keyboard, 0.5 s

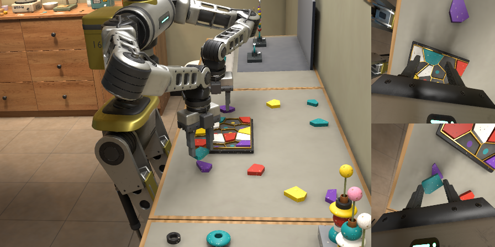R 4 591 1173, 0 100 0, 82 0 57, 49. L 63 591 1471, 0 98 19, 100 0 -1, 63. Base. Camera 661, -3 40 92, 100 7 0

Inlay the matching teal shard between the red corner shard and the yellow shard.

R> d5 r1 w91 q60 x9 L> d15 w66 k5 q49 l3
